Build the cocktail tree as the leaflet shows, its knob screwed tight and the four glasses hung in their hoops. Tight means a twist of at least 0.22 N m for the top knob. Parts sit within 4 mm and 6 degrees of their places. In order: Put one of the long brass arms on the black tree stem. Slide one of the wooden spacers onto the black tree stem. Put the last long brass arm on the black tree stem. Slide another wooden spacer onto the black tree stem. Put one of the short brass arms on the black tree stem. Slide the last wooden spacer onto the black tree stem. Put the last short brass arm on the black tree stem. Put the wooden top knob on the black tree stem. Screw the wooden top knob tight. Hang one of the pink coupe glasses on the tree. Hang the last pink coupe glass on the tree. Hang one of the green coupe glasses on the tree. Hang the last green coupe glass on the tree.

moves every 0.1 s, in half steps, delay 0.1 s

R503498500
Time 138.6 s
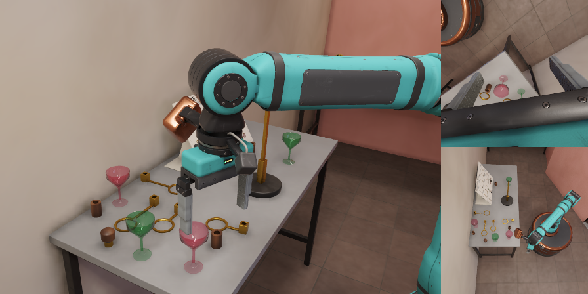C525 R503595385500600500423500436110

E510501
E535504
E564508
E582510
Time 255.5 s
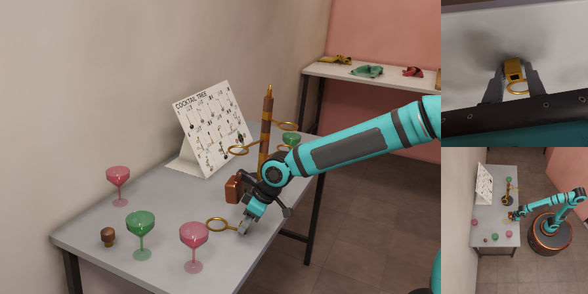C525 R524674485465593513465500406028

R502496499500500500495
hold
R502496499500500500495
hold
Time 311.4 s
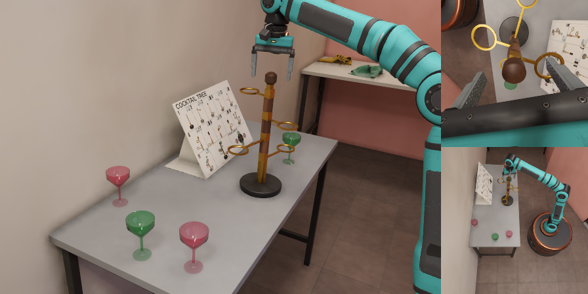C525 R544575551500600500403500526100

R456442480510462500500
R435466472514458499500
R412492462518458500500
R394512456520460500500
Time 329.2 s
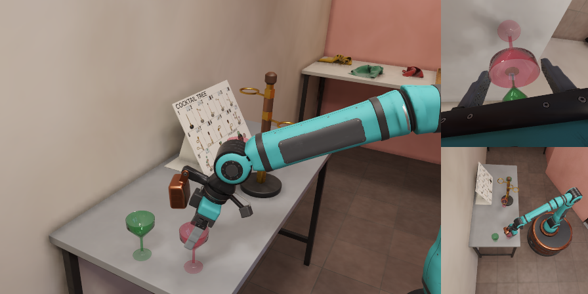C525 R489652446460591503490499400084

R504496500500500500497
hold
R504498500500500502497
R502498500
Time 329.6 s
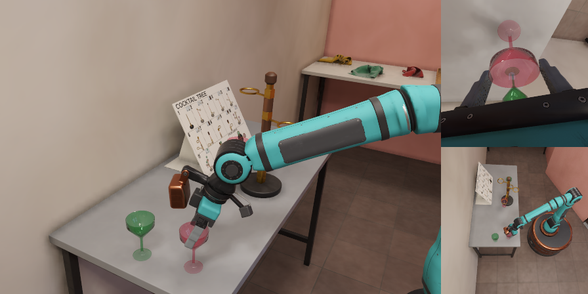C525 R489652446460591503490499400078

R502498500500500500497
hold
R502496500500500500497
hold
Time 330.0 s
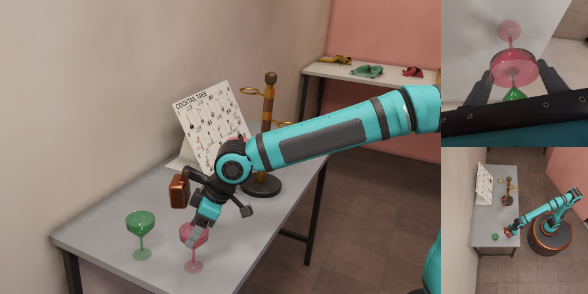C525 R489652446460591503490499400073

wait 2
R509472505500506500500
R515446515500512500500
R538422534500520500500
R559414555500526500500
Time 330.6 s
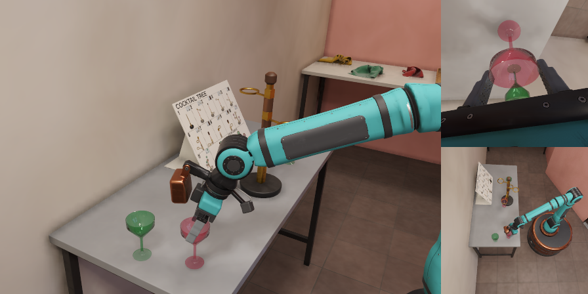C525 R490647447460591505487499401073

R577416571500528500500
R588420579502528500500
R593424583502526500500
R597424583502524499500
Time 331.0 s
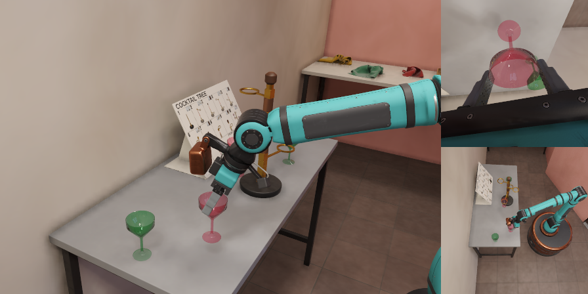C525 R502634458461591511472499404073

R601426582500522500500
R602426579500522500500
R604428576502522499500
R605428575502522499500
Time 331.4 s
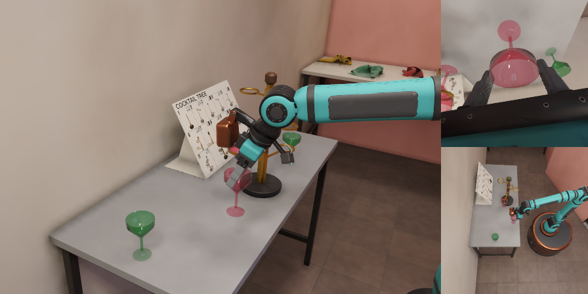C525 R518622472462591516460499408073

R608430572502522499500
R611430570502524499500
R612432570502524499500
R611432572502524499500
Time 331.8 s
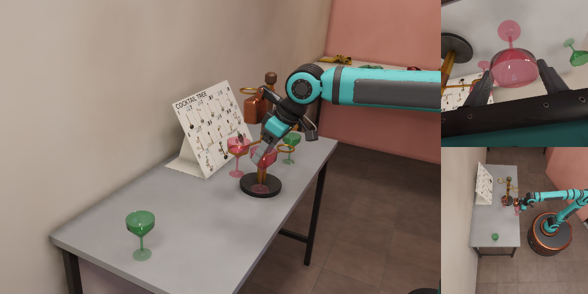C525 R535611484465591521448499414073

R610436575502524499500
R609438576500524500500
R607442583502524499500
R604446589502524499500
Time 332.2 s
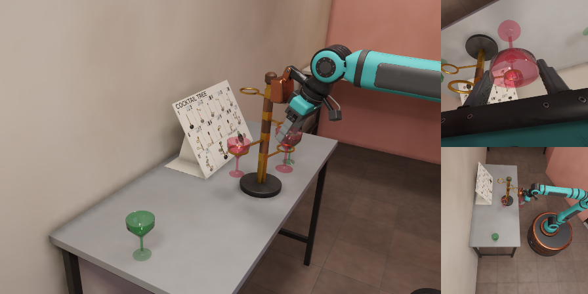C525 R553601496467591525438499422073

R596456600502524499500
R587466610502524499500
R571482622501524499500
R556496631501522499500
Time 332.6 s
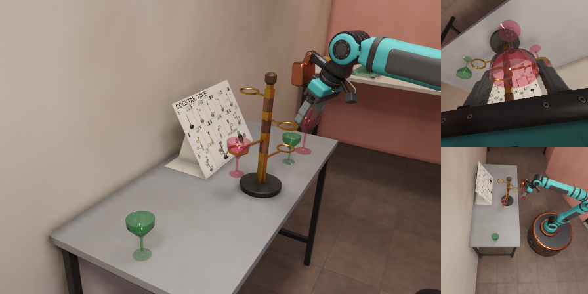C525 R568594512471591529428499431073

R538512636501520499500
R522524639501516498500
R509536640501514498500
R498542638503514500500
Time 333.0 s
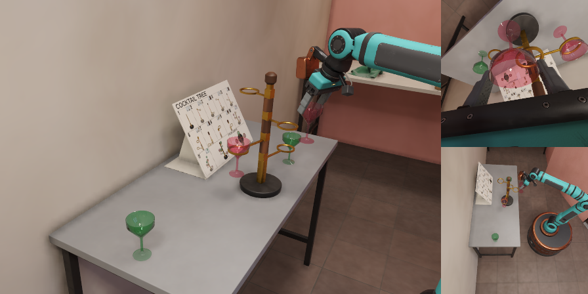C525 R573596534475591532421499439073

R490548636503514500500
R483554631503514500500
R477558628501514498500
R474560622500514500500
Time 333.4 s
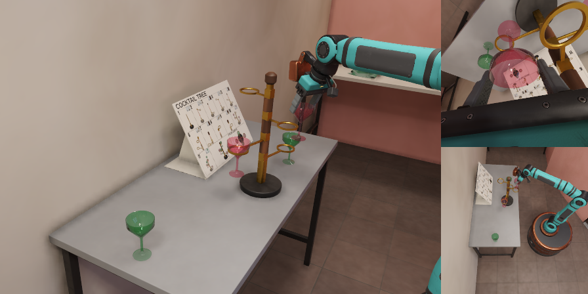C525 R572604556477591534416500445073

R477558606502516501500
R480554586502518501500
R487550557502518501500
R492546535501516498500
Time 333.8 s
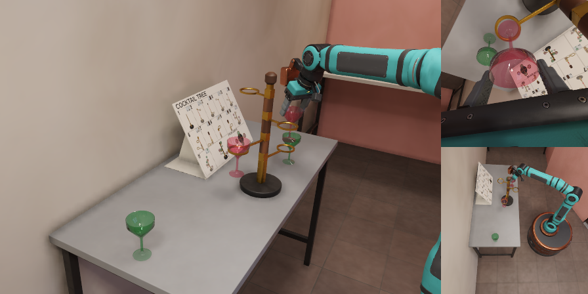C525 R568614573480591536412499453073

R496530516
R499516506
R500504500502502501500
hold
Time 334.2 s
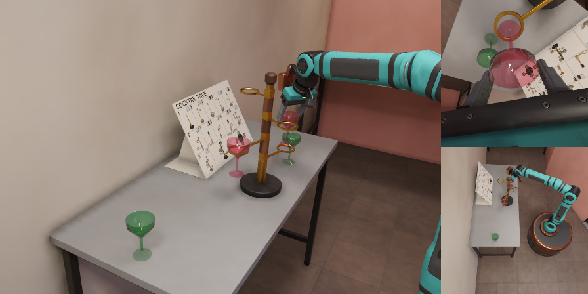C525 R567619576483591537409500458073

hold
R501496498
hold
hold
R499496497
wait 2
R499502497
R499508497
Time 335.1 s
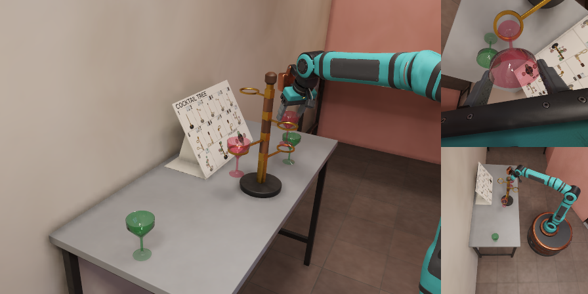C525 R567619576483591538409500459073

R501514498498500499500
R502518496
R502522496
R501528498
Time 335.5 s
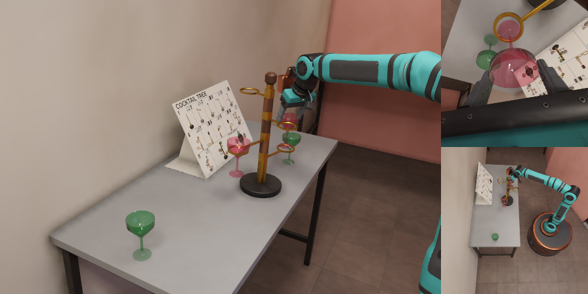C525 R567621576483591537409500459073

R501542498
R501556498
R501570498
R501576498
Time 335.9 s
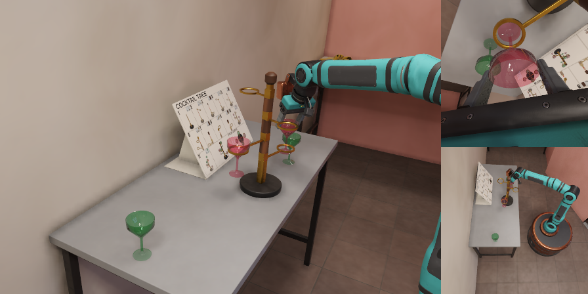C525 R567628576483591537409500459073

R501574498
R501564498
R501548498
R502534496
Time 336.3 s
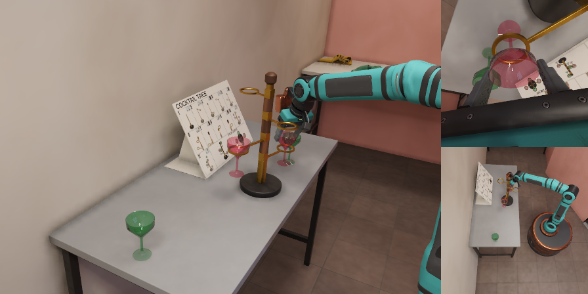C525 R567640576483591537409500459073

hold
hold
R499500497
hold
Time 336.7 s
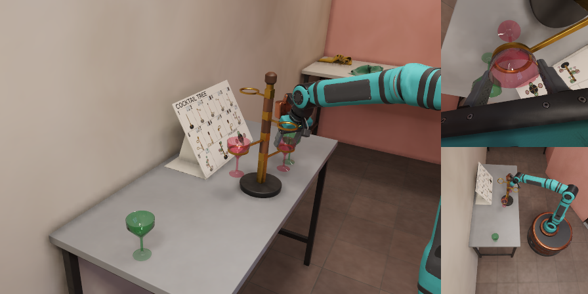C525 R567645576483591537409500459073

hold
R499500497500500500527
hold
hold
hold
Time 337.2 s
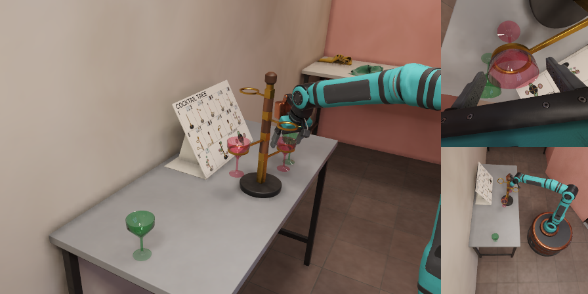C525 R567645576483591537409500459100

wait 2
R507470490
R512446483502500501500
R516430490
R522434505504500502500
R531450543
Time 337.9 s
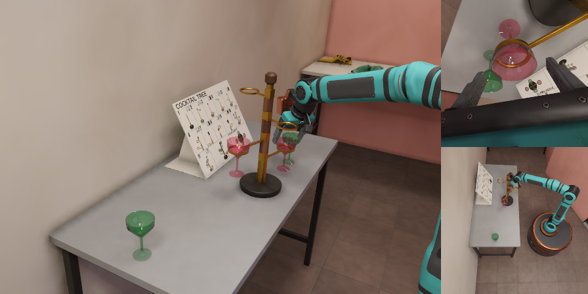C525 R568639575483591537409500459100

R544466573504500502500
R553484595
R555498602
R548510592504500502500
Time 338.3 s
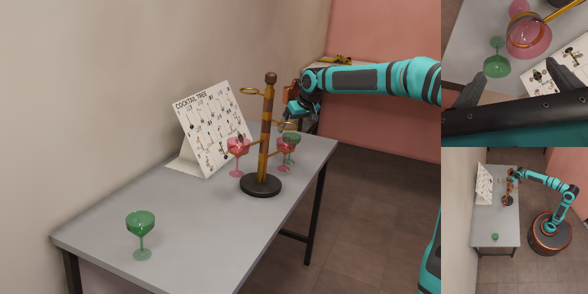C525 R574633584482590539409500459100

R537522574
R521530551
R507534534
R501526518
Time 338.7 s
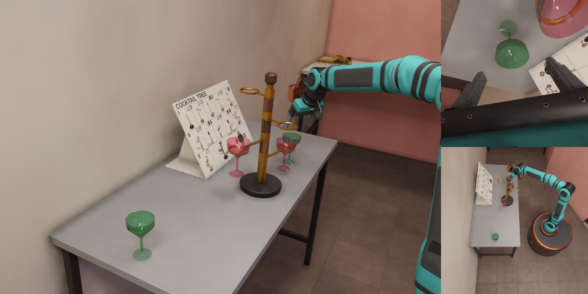C525 R581636598481590539409499458100

hold
hold
hold
hold
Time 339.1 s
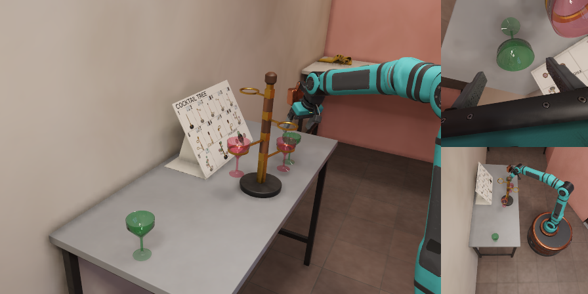C525 R581639600481590540409499458100

hold
hold
R499498497
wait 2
R493516506
R488534512501500498500
R485552519
R486556522
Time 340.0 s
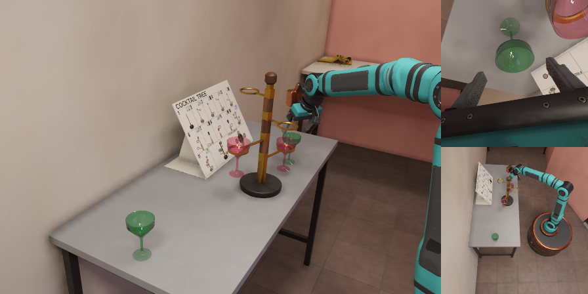C525 R580642601481590540409500458100

R489548519
R491536516
hold
R498508504
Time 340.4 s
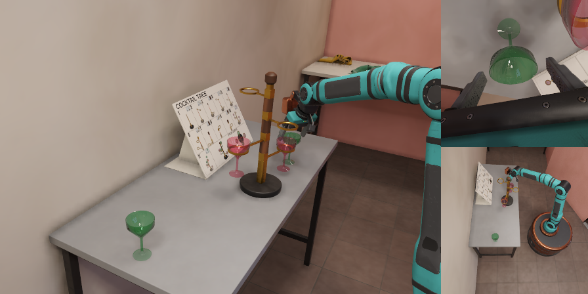C525 R578650605482590540409500458100

hold
hold
hold
hold
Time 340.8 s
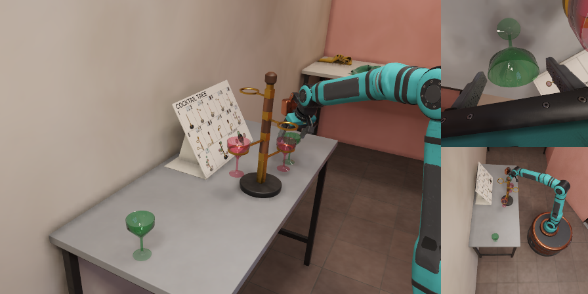C525 R578652605482590540409500458100

R499496497500500500497
hold
R499496497500500500497
hold
R501498498500500500497
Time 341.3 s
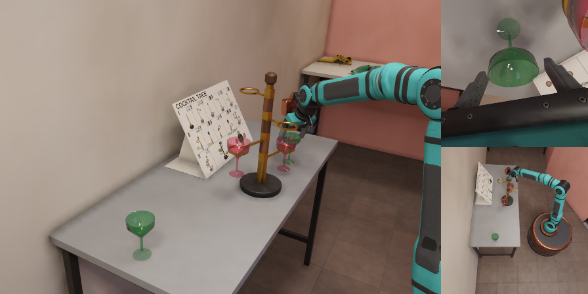C525 R577652605482590540409500458094

hold
R501498498500500500497
hold
R499496497500500500497
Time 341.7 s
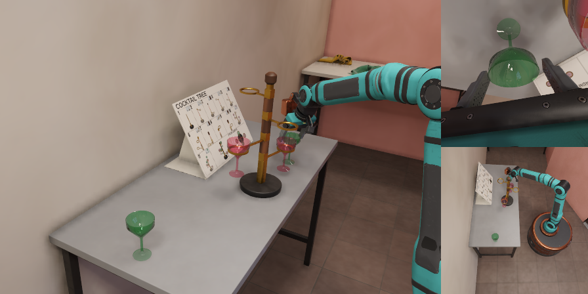C525 R578652605482590540409500458088

hold
R499496497500500500497
hold
R501498498502500501497
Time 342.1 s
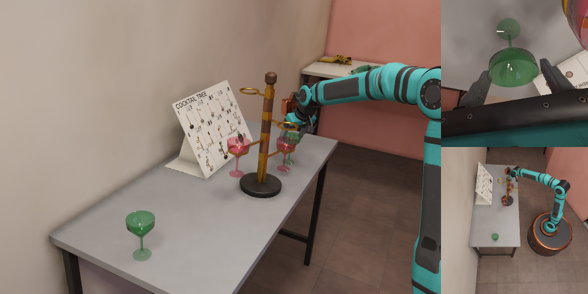C525 R577652605482590540409500458082

hold
R501496498500500500497
hold
R499496497500500500497
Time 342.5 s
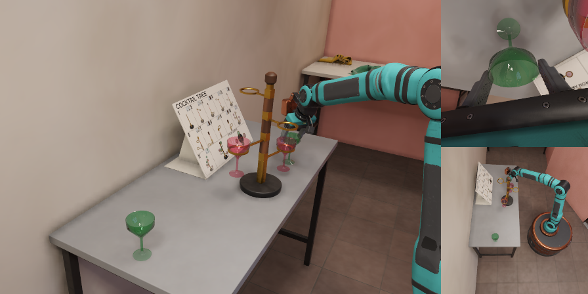C525 R578652605482590540409500458076

hold
R499498497500500500497
hold
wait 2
R500468496500498500500
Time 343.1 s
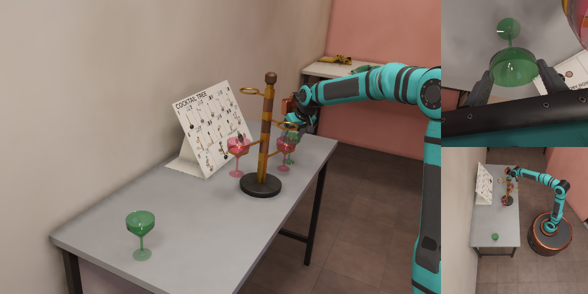C525 R577652605482590540409500458073

R499438493500496500500
R500400485502494501500
R498382475500490500500
R499370466500490500500
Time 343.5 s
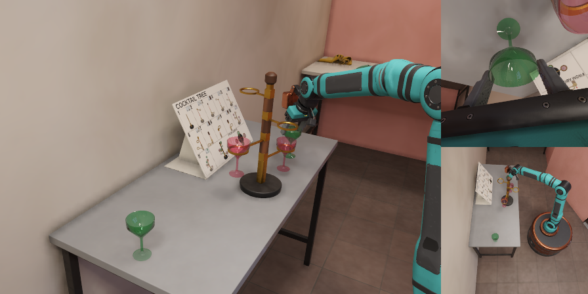C525 R577642604481590539410500456073

R498366459500492500500
R497368453500492500500
R496368448
R493372442500494500500
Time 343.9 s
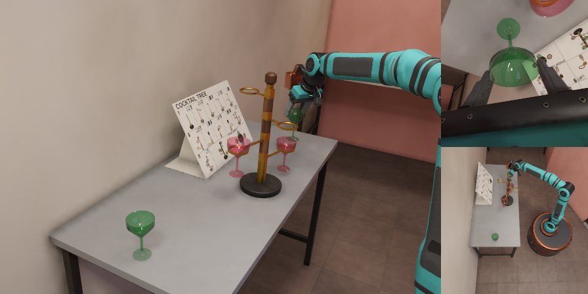C525 R577621598479590538412500452073

R491374433500494500500
R489382425500494500500
R487390414500494500500
R482400404500494500500
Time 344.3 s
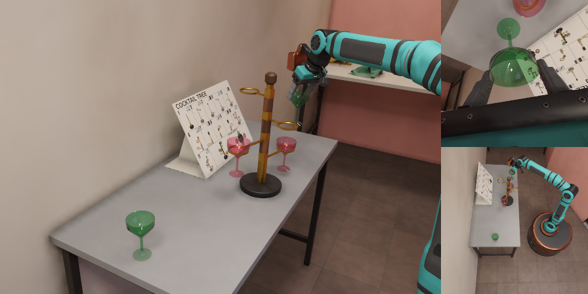C525 R576601587478590538414500449073

R479410394500494500500
R473422387500492500500
R468432381501492503500
R461442378499492502500
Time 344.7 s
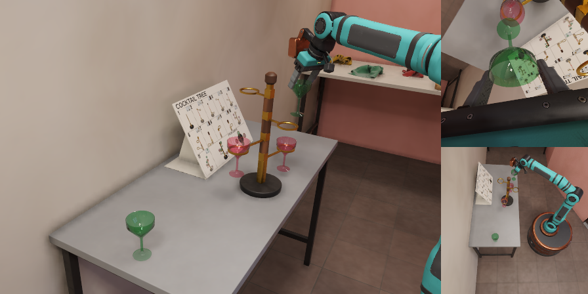C525 R572587570477590537416500446073

R455450378499490502500
R450460380500490500500
R448470385500488500500
R453482396500488500500
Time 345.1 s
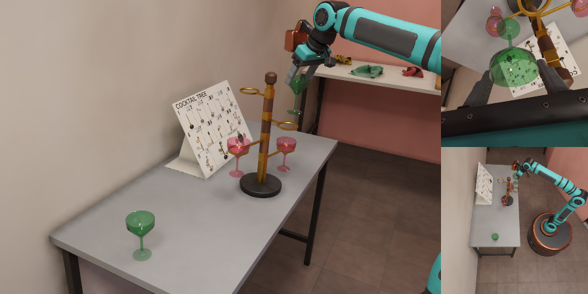C525 R564579551474590536419500442073

R463494416499488502500
R473512442
R485526468499494502500
R493524484
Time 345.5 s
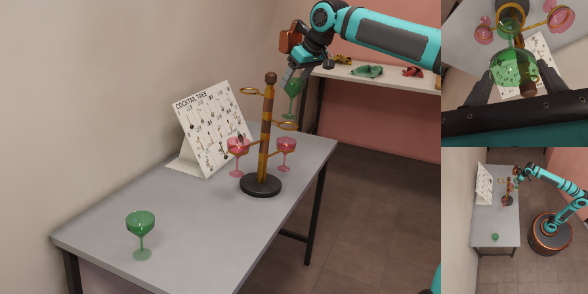C525 R558579538472590535422500437073

hold
hold
hold
R501498498
hold
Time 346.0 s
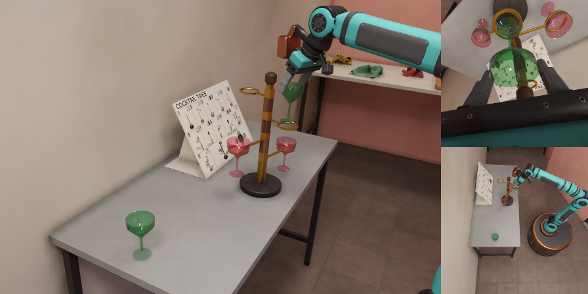C525 R558582537472590534423500436073

hold
hold
R503498500
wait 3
R503500500
R503504500
R503510500
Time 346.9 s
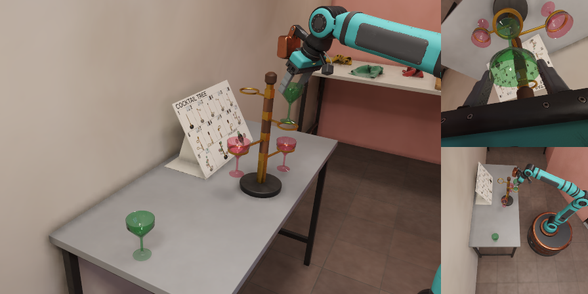C525 R558582537472590534423500436073

R504516498
R503522497
R503530497
R501542498
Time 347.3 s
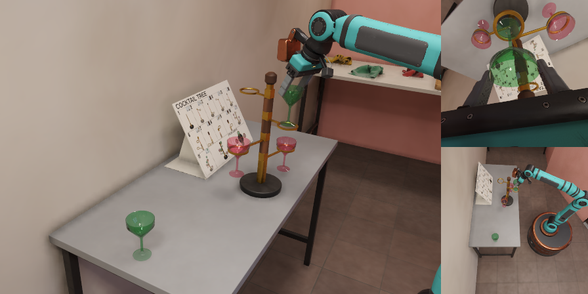C525 R558585537472590534423500436073

R501554498
R501568498
R501578498498500499500
R501576498
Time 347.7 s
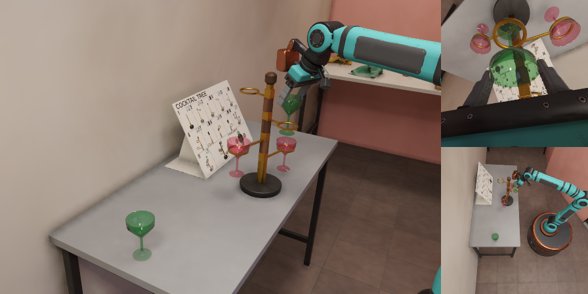C525 R558593537472590534423500436073

R501566498
R503548497
R503532497
R503518497
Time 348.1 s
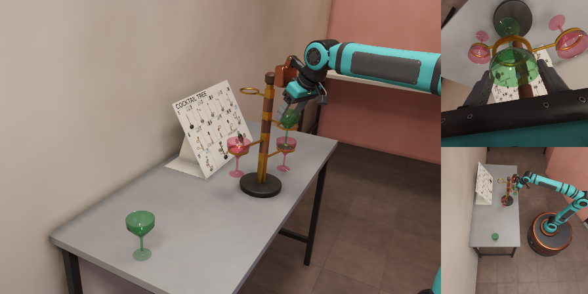C525 R558605537472590533423500436073

hold
hold
hold
R503500500500500500527
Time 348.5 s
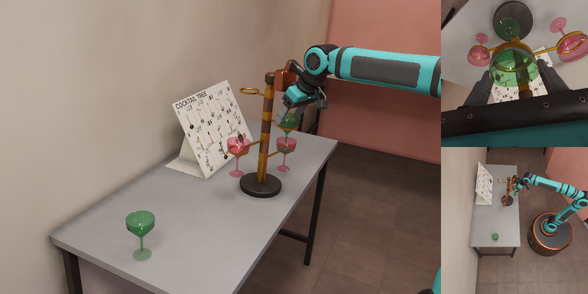C525 R558607537472590533423500436073

hold
hold
hold
hold
